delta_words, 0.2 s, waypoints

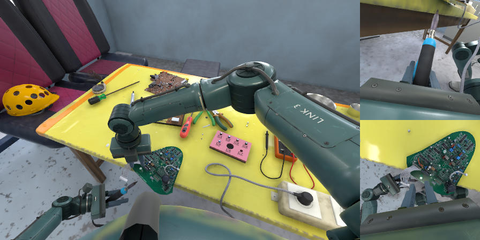R -146 492 287, -2 100 0, 99 2 15, 24. L -227 692 250, 89 34 32, 33 1 -94, 27. Base. Head -10 45. Camera 1166, 0 71 71, 100 0 0

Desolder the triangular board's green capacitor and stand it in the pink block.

R right 2 down 24 away 4 tipaway 0 L right 9 up 14 away 23 cw 1 close 26 B500500500 E500500
